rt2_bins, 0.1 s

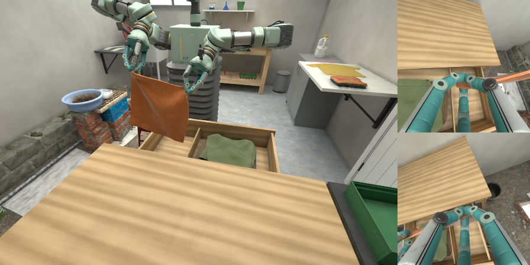R 589 -109 1163, 71 1 -71, -54 -64 -55, 0, tips 0 -4 148, 5 4 148, -9 8 147. L 587 122 1091, 68 -28 -68, 24 -78 57, 0, tips 0 6 147, 6 -2 147, -9 -6 148. Base. Camera 1236 319 1358, -80 -19 -57, -24 97 1

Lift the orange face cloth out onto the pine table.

0 128 127 128 123 127 137 162 128 128 128 128 128 128 128 128 128 128 128 133 132 127 126 162 128 128 128 128 128 128 128 128 128 128 128 128
